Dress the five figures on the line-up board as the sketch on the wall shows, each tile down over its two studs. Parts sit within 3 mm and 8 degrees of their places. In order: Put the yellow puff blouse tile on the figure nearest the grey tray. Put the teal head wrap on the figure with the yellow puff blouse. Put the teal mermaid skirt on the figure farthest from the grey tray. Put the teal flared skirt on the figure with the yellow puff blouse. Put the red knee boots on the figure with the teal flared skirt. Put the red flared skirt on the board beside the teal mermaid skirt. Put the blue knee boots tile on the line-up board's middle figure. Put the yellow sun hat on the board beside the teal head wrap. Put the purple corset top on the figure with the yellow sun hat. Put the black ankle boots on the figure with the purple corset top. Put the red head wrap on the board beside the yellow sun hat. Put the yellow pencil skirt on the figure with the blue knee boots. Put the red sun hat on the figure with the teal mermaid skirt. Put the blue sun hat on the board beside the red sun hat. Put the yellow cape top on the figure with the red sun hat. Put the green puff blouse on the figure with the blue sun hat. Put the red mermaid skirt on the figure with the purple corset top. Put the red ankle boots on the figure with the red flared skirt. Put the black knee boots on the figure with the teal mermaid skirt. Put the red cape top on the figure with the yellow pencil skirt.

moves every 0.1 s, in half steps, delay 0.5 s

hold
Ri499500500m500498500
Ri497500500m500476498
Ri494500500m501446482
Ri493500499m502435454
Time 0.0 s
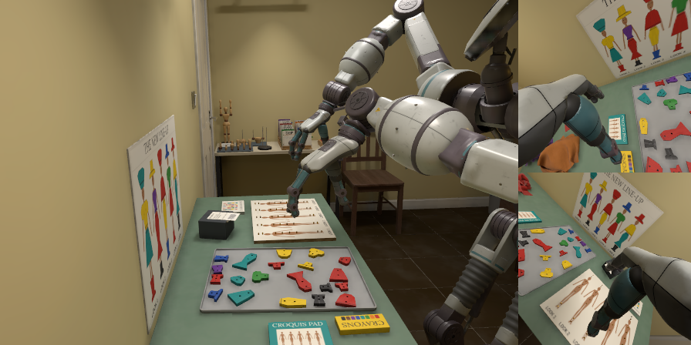C515 R548585617500600500408500462119t521486652i530630654m506630655e649456667 L533583477500600500592500538119t522514652i530370654m506370654e617551389

Rm502454449
Rm502481465
hold
Rm500498492
Ri499499500m500500494
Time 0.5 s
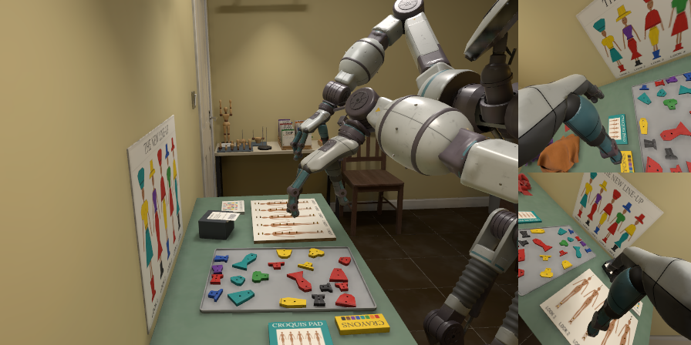C515 R548585617500600500408500462094t521486652i524628654m507573633e649456667 L533583477500600500592500538119t522514652i530370654m506370654e617551389

R498500494t500503501i499496501m500500496e503510509 L500492500499500503500
R495500487498500505500t500507501i500494500e506526523 L502480499498500505500
R485500471t500510501i500493499 L508462493
R479500459t500510500i500492499 L517444483499498503500
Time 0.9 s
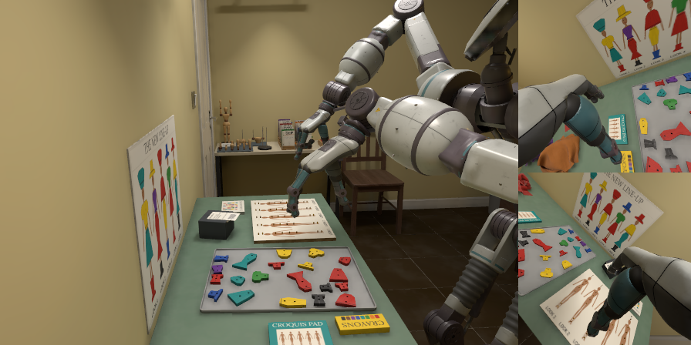C515 R548585617500600500408500462083t521486652i522626654m508555598e649456667 L533583477500600500592500538119t522514652i530370654m506370654e617551389

R468502441t500510500i500492499 L532436465500496500500
R460500425500498500500t500510500i500491500 L547436447500494500500
R456500414t500511500i500490495 L562448429500492500500e565470451
R454502408t500510499i501490490 L572458421500490500500e579474446
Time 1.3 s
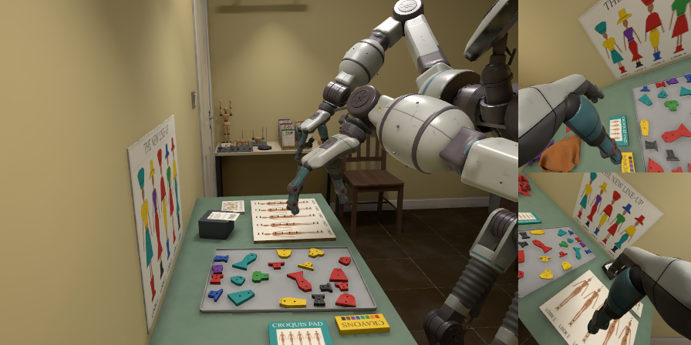C515 R547585615498600499408498462074t522492653i521618656m508554593e650458669 L533581476498600499592503538119t522514652i530370654m506370654e617550389

R456504407501498502500t500510493i502491485 L577468417499490498500e590482442
R454504408t502511485i501496492 L577478419501490497500e596490447
R457506416t502510482i501496492 L572486423501490497500e594492454
R462508422500498500500t501507495i501495496m500500499 L566492430499490498500e590494459
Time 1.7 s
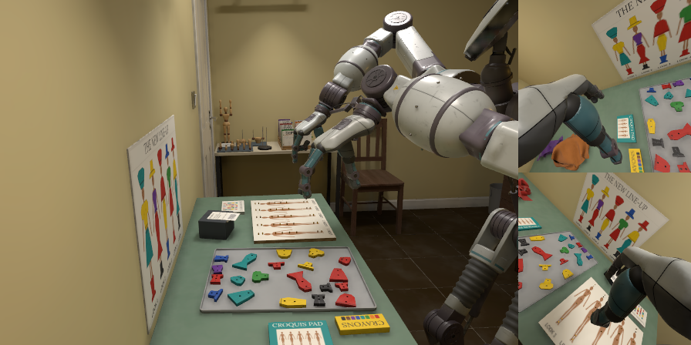C515 R540585601498600498408497461052t522507653i521604653m508554593e638472679 L542568467497600499591504541119t522514652i530370654m506370654e626544382

R466508429t499497503i500500499m501500500 L558496437499492498500e582496468
R472508444t500500496i500500498m500500501 L548496449499494498500
R478508457t501505496i501496499m500500499 L537498461499494498500
R482506466t500500497i500500498m499500500 L531500468
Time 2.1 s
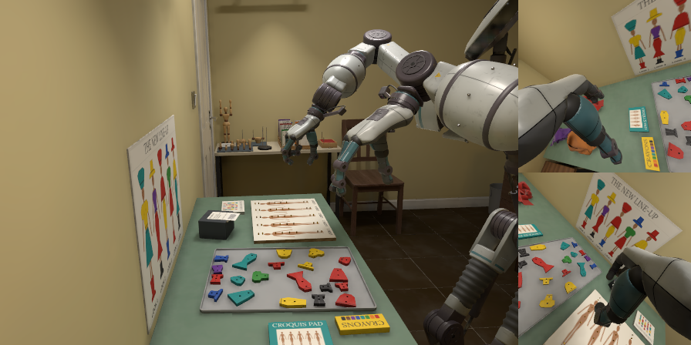C515 R532585585498600499408497460034t523520642i523595640m508554593e623485683 L556563453497600499588503547119t522514652i530370654m506370654e640541374

R484506467t500500499i500500499e460494478 L529500468500496500500
R483506466t500499497i500502499e462448465 L531500468500496500500
R480508456501498502500i500501500e454406442 L538500459500494500500
R472512444e439396420 L549502446500494500500
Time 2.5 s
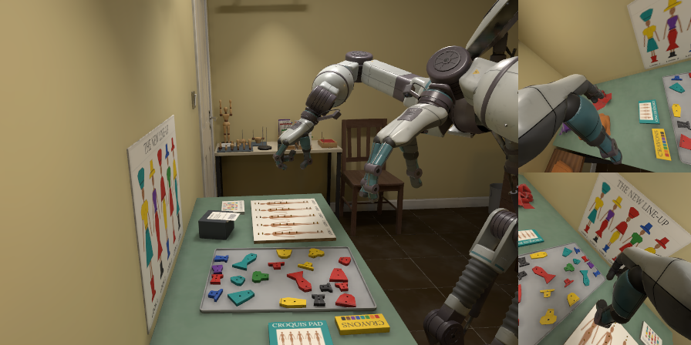C515 R526587572498600499408498460030t524523637i524592636m509554593e605505684 L567562441497600499586503551119t522514652i530370654m506370654e657540367

R466516434e428416411 L557500435500492500500
R462526424e419448410 L567500427502492499500
R460534419 L574500421502490499500
R460544419498498501500 L579500419500490500500
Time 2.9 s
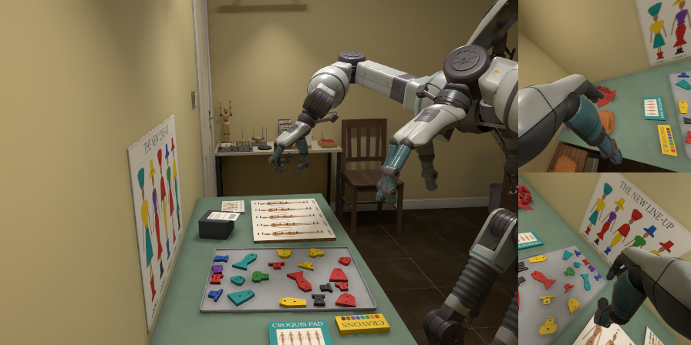C515 R522588565498600499409497460028t524524633i525592635m508554593e594501677 L574562434497600498584503554119t522514652i530370654m506370654e669540364

R462552424 L580500416499490498500
R466562436499498503500 L579498417499490498500
R473570448 L575498420500490500500
R482570466 L568500429500490500500
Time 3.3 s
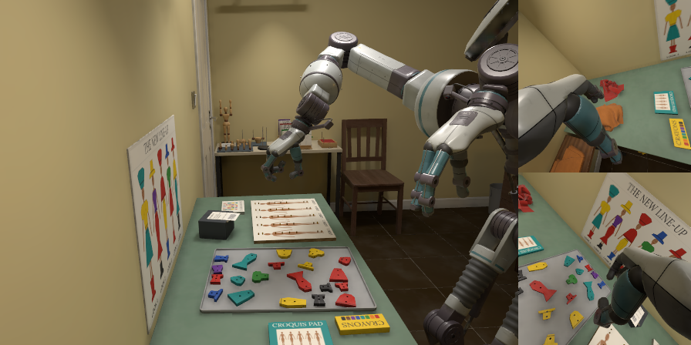C515 R514593550498600499409498459028t524524633i525592635m508554593e578487657 L587562420497600499581503559119t522514652i530370654m506370654e693539361

R487562481 L559500441500492500500
R494546494 L542498457500494500500
R498532501 L528498471
R498516501 L512500485
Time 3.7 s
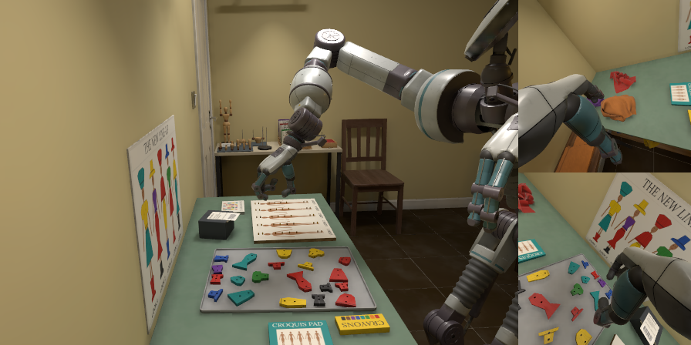C515 R508605536498600499409498458028t524524633i525592635m508554593e562489641 L603562403498600498576503564119t522514652i530370654m506370654e721536365

hold
hold
hold
R501500502
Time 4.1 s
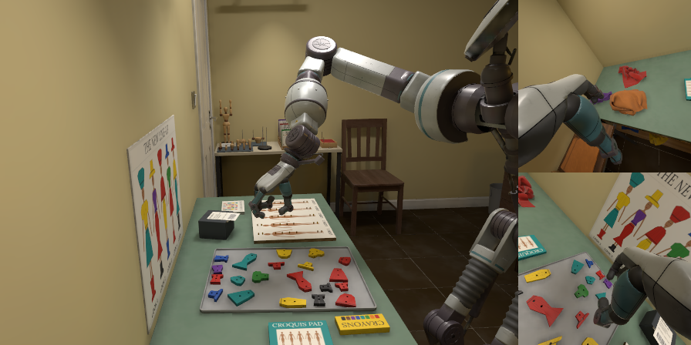C515 R506615533497600499409497458028t524524633i524592635m508554593e557496637 L612561393498600498574503568119t522514652i530370654m506370654e738533370

hold
hold
hold
R501500502
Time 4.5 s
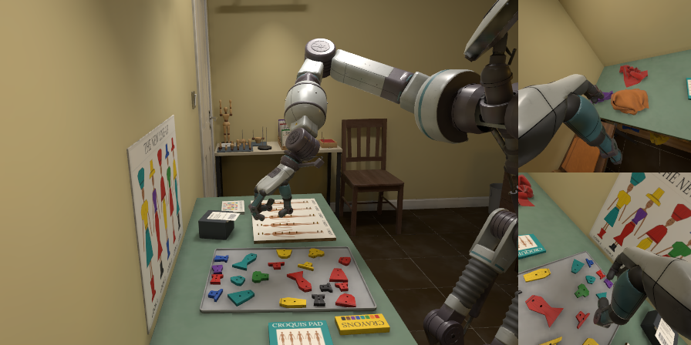C515 R506616533497600499409497458028t524524633i525592635m508554593e556496637 L612562393498600498574503568119t522514652i530370654m506370654e739532370

hold
hold
hold
hold
R499500498e500518513
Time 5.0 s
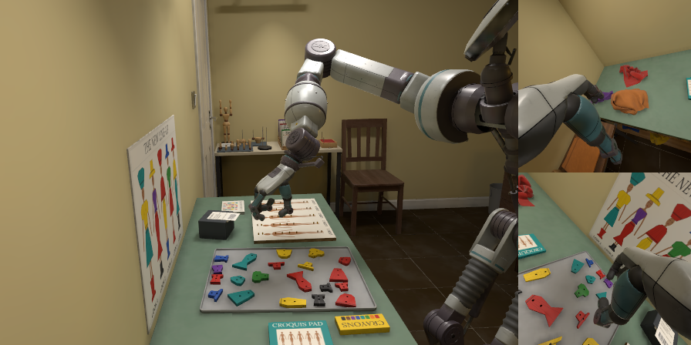C515 R506616533497600499409497458028t524524633i525592635m508554593e556497637 L612562393498600498574503568119t522514652i530370654m506370654e739532370

Re501538527
R500502500e502554535
Re503562539
Re503560533
R500500500e505558532
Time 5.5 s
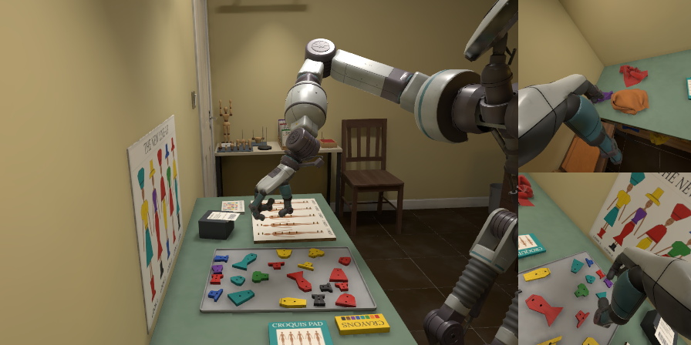C515 R506616534497600499409497458028t524524633i524592635m508554593e557497637 L612562393498600498574503568119t522514652i530370654m506370654e739532370

Re505556526 L502502499
R502500499e506560528
R501500497e506554523 Le500498500
Re507548521 Le498496501
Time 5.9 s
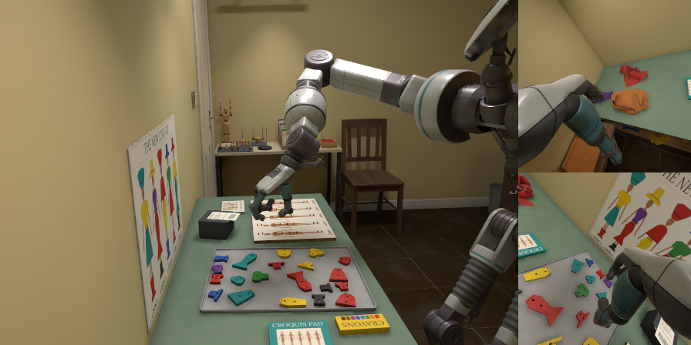C515 R506616533497600499409497458028t524524633i524592635m508554593e557509645 L612561393498600498574503568119t522514652i530370654m506370654e739532370

R503508501499498498500e506552517
Re509550520
Re508548516
Re506546511
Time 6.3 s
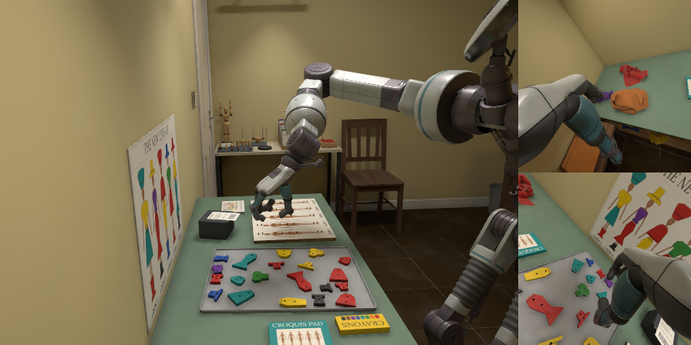C515 R506615533496600499409496458028t524524633i524592635m508554593e558519650 L612561393498600498573503568119t522514652i530370654m506370654e739532370

R499500498e505544509
Re505542507
Re507546508
hold
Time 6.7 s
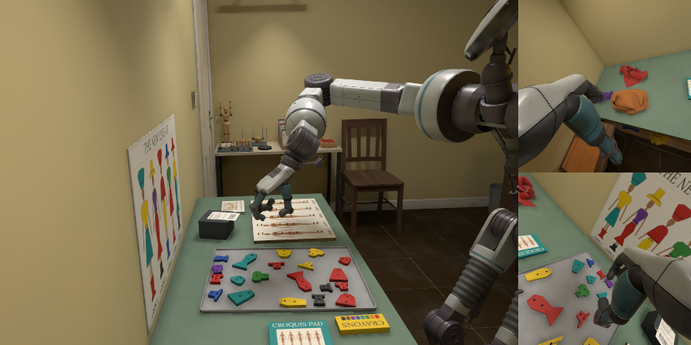C515 R506616534497600499409497458028t524524633i524592635m508554593e559529653 L613562393498600498574503568119t522514652i530370654m506370654e739533370

hold
Re500508500
hold
hold
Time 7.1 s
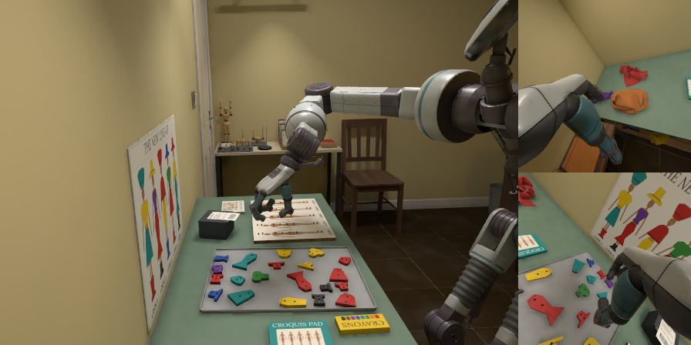C515 R506616533497600499409497458028t524524633i524592635m508554593e560536655 L613562393498600498574503568119t522514652i530370654m506370654e739533370

hold
hold
B500502494
B501507481
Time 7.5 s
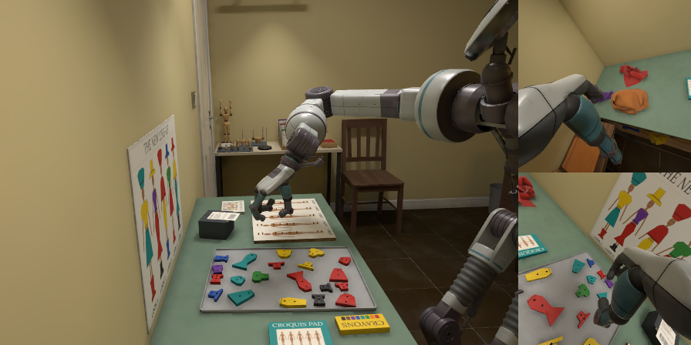C515 R506616533497600499409497458028t524524633i524592635m508554593e561540656 L613562393498600498574503568119t522514652i530370654m506370654e739532370

B502514463
L499502498 B502520447
B503525435
R501500497 B504528428
B504528426
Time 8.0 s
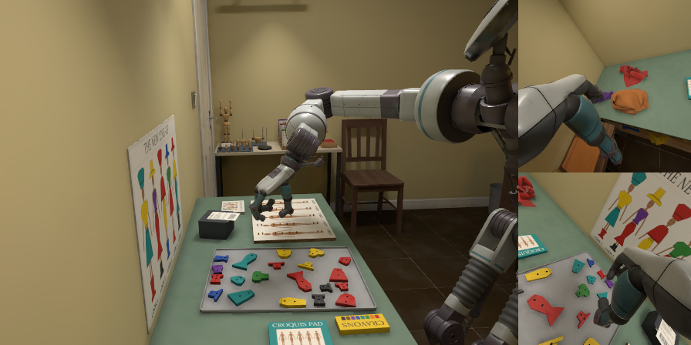C515 R506616534497600499409497458028t524524633i525592635m508554593e561540656 L612561393498600498574503568119t522514652i530370654m506370654e739533370

B503526431
B503522440
B502517454
B501511471
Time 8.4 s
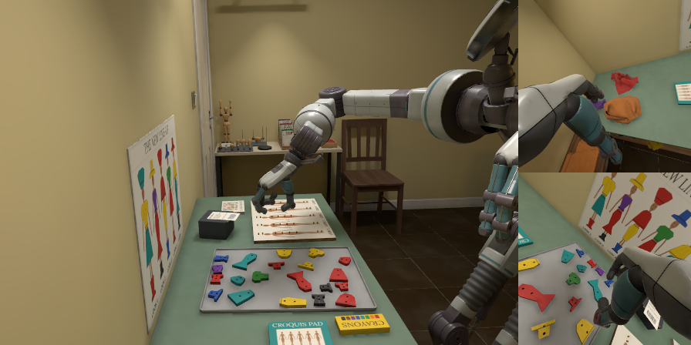C515 R509616551497600499405497470028t524524633i525592635m508554593e580540665 L596562397498600498582503557119t522514652i530370654m506370654e718533358

hold
hold
hold
hold
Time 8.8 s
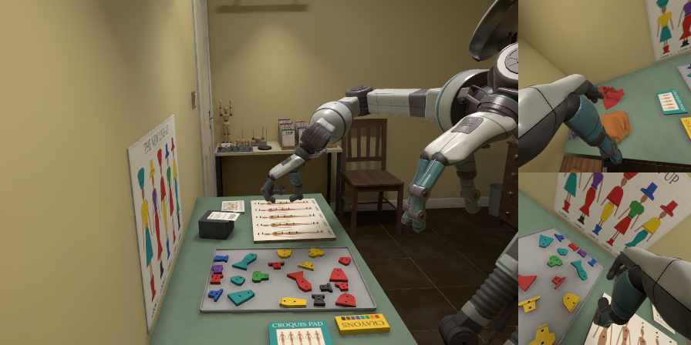C515 R518616574497600499401497489028t524524633i525592635m508554593e609540673 L573562407498600499591503541119t522514652i530370654m506370654e685533345

hold
hold
hold
hold
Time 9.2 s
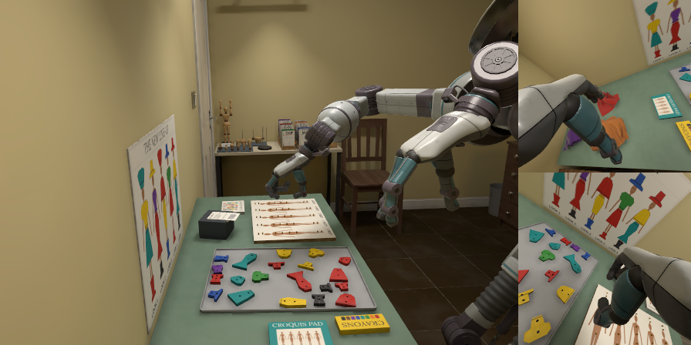C515 R521616580497600500400497494028t524524633i525592635m508554593e616540674 L568562410497600499593503536119t522514652i530370654m506370654e677533343

hold
hold
hold
R501498502500498500500
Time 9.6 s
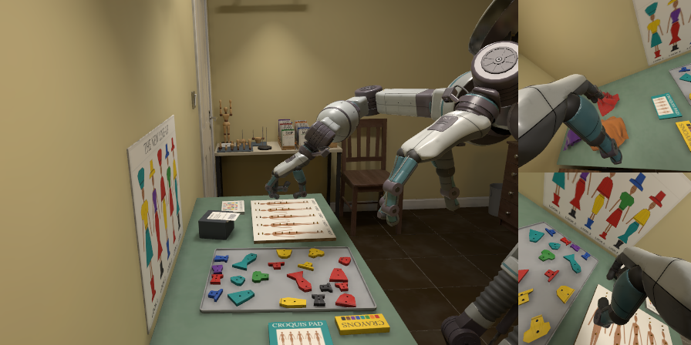C515 R520616581497600500400497494028t524524633i525592635m508554593e616540674 L568562411497600499593503536119t522514652i530370654m506370654e677533343

R501496504503498501500
R501494508503496503500
R501492510503494503500
R500490513503492503500
R501488515506492504500
R503486514506492506500
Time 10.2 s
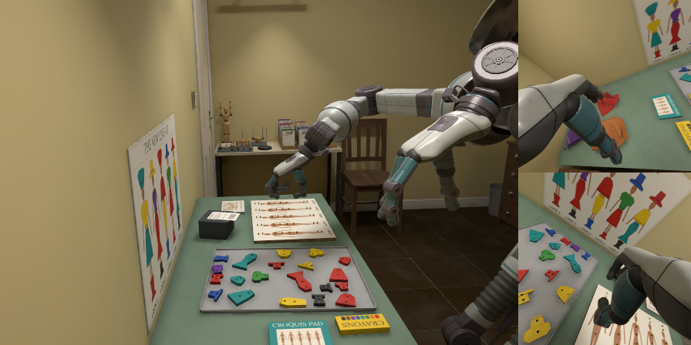C515 R521616581497600500400497494028t524524633i525592635m508554593e617540674 L568562411497600499593503536119t522514652i530370654m506370654e677533343

R504484516508490506500e516482509
R503482520509488507500
R504480522509486507500
R504480524509486507500
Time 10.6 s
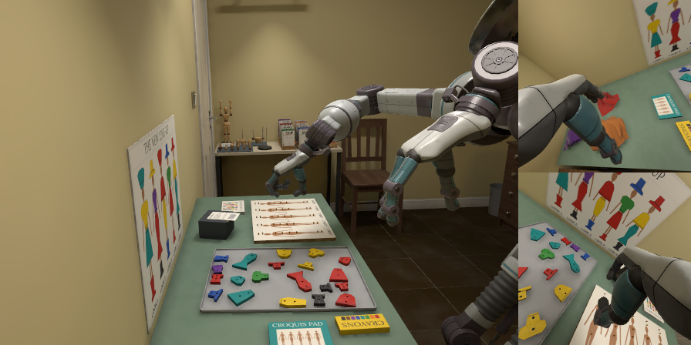C515 R521614583495600502401495490028t524524633i525592635m508554593e619539675 L568562411497600499593503536119t522514652i530370654m506370654e677533343

R506478523512484509500e527484511
R507476525512484510500e529480511
R507474525514482510500
R508476527514482510500
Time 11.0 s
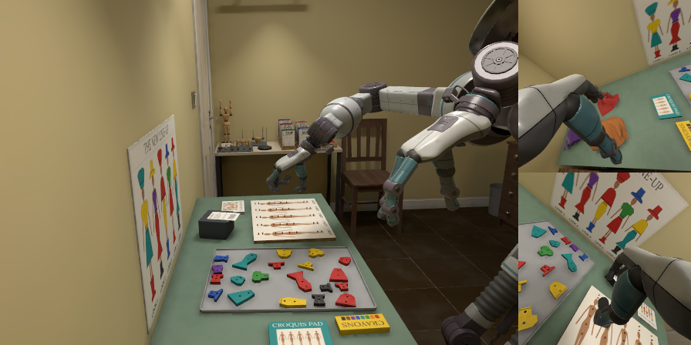C515 R521611587489599508402491481028t524524633i525592635m508554593e624537678 L568562411497600499593503536119t522514652i530370654m506370654e677533343

R508472527515480512500
R510472528515480512500e544494516
R512470528515480514500e546490515
R512470528517480513500e546492515
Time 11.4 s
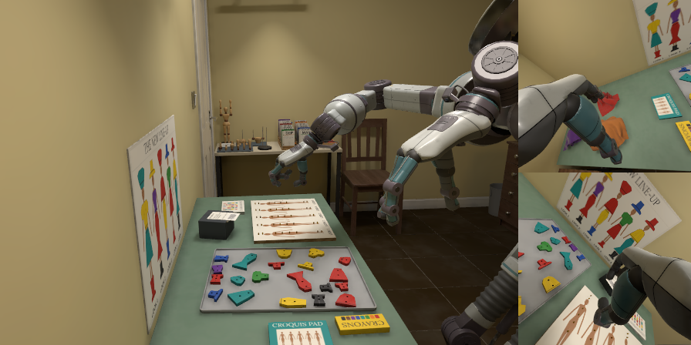C515 R522606592481597514406486470028t524524633i525592635m508554593e630534680 L568561411497600499593503536119t522514652i530370654m506370654e677533343

R513472525517480513500e545498514
R512474528515482514500e545500512
R512474528515484514500e545502512
R512476528515486512500e542504510
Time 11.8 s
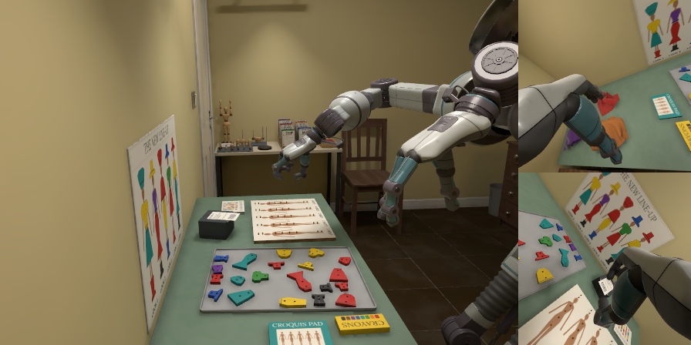C515 R523601597473594520411483457028t524524633i525592635m508554593e636533682 L568562411497600499593503536119t522514652i530370654m506370654e677533343

R513480525512488510500e539508509
R513482525510492509500e539508509
R514488527509496507500e537512508
R512492528506498506500e532512506
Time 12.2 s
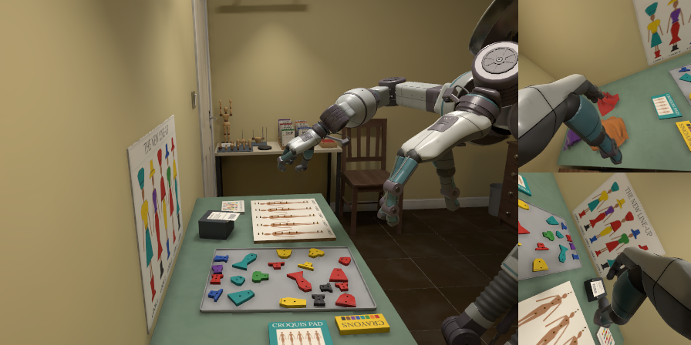C515 R525594603459587527421481442028t524524633i524592635m508554593e647532686 L568562411497600499593503536119t522514652i530370654m506370654e677532343

R510496528504502505500e529512504
R508498529503504503500
R510506528500506500500
R510506528497508499500
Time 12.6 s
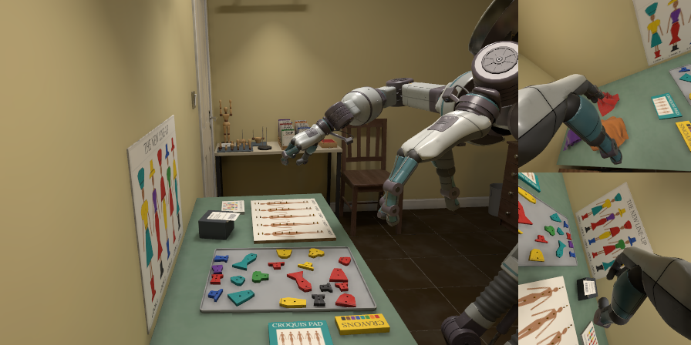C515 R528590608451582531426480435028t524524633i525592635m508554593e656534687 L568562411497600499593503536119t522514652i530370654m506370654e677532343

R509508526497510499500
R509510524496512499500e518516502
R508512523495512498500e517520500
R507514521495510498500e517518500
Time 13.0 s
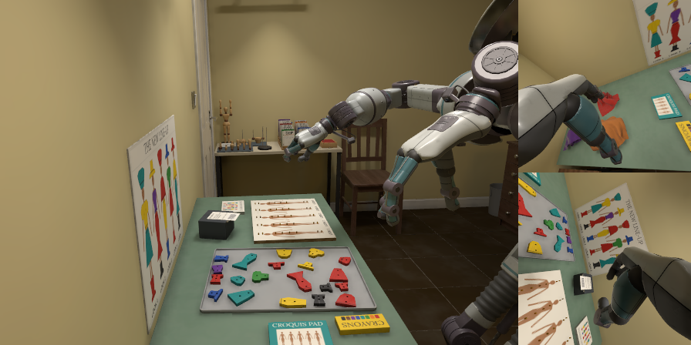C515 R529589614449579534426480435028t524524633i525592635m508554593e662537688 L568562411497600499593503536119t522514652i530370654m506370654e677532343

R507510519495510498500
R507512514493510498500e512508498
R507516513493510498500
R505518509493510498500
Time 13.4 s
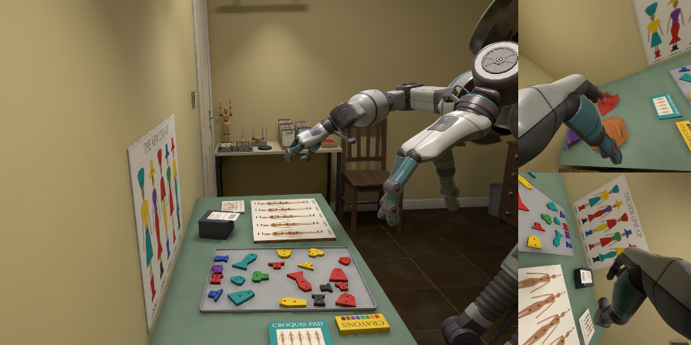C515 R531591619452580535422479440028t524524633i525592635m508554593e665539688 L568562411497600499593503536119t522514652i530370654m506370654e677532343

R504518505493508498500
R504518501493508498500
R503518497490508497500
R502520495490510497500
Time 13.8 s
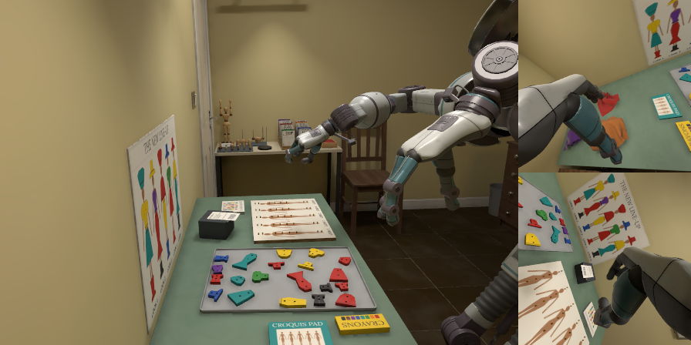C515 R533593623456583535418478447028t524524633i525592635m508554593e668542689 L568561411497600499593503536119t522514652i530370654m506370654e677533343

R500520494490510495500e505608490
R500522489488510496500e504624488 Le502494499
R498514482483512495500e503630484
R492502465477514495500 Le506478498
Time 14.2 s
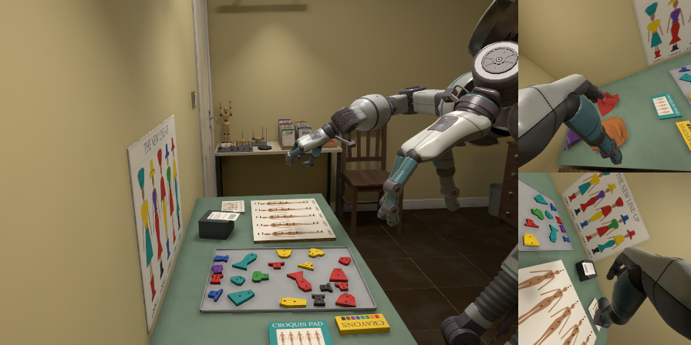C515 R534598624459585533414476454028t524524633i525592635m508554593e668542689 L568562411497600499593503536119t522514652i530370654m506370654e677533343

R497562450472516487500e467630478
R487568434469518485500e453636476
R481562424467520486500e443624476
R479556418467520484500e434610475
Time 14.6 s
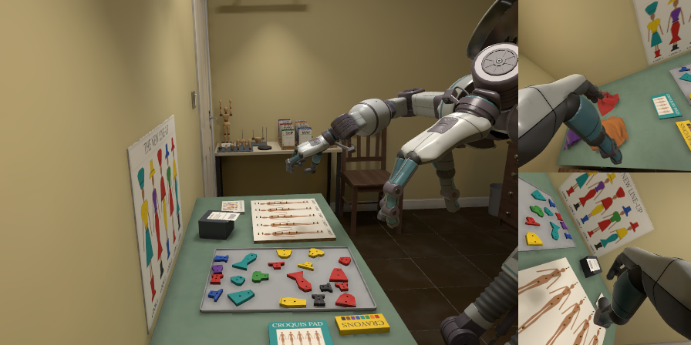C515 R536604625464588532411478460028t524524633i525592635m508554593e668546688 L567563410498600499593502536119t522514652i530370654m506370654e676535343

R480550414467520486500e429596474
R480542416469518485500e427580473
R482540419472518487500e432566476
R483528430476516487500e438546480
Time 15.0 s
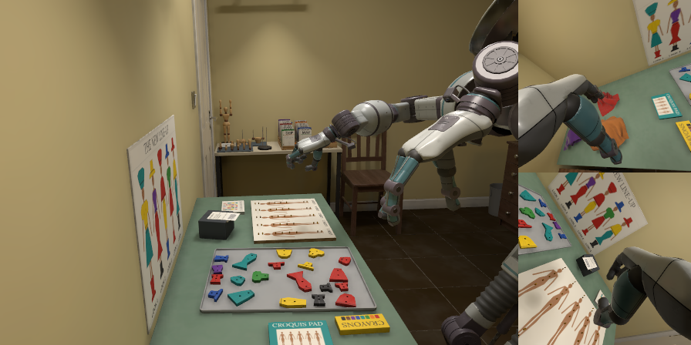C515 R536603625466590528408476468029t524524633i525592635m508554593e670557687 L568562411497600499593503536119t522514652i530370654m506370654e677533343

R487522445481512490500e450530484
R492514458487510492500e462518488
R495510462489508493500e464516488
R492506460492508494500e461514486
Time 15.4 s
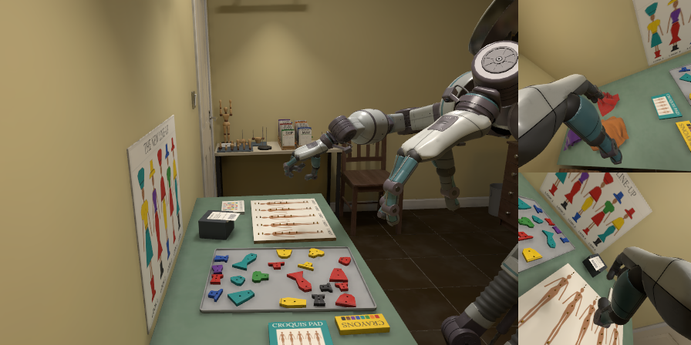C515 R535609616474595518405478479029t524524633i525592635m508554593e664567685 L568561411497600499593503536119t522514652i530370654m506370654e677533343

R492508460492508494500e461512486
R490506459492508494500e459508487
R492506460494506494500e459506487
R490502461494506494500e459504487
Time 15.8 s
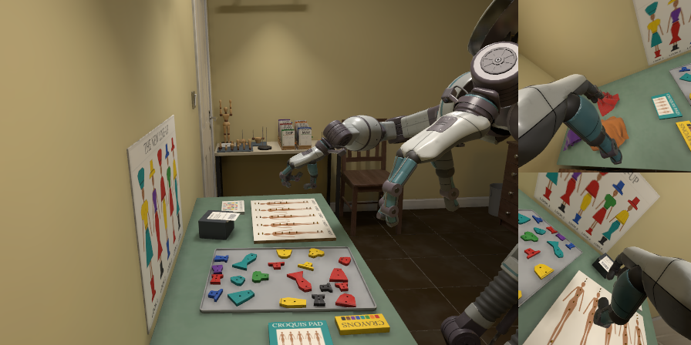C515 R532614604482598507402483491029t524524633i525592635m508554593e653574681 L567562411497600499593503536119t522514652i530370654m506370654e677533343

R492502460494506496500e459502487
R493502462494506496500e459500487
R494500464496506495500e459500487
R492496467496506495500e461496486
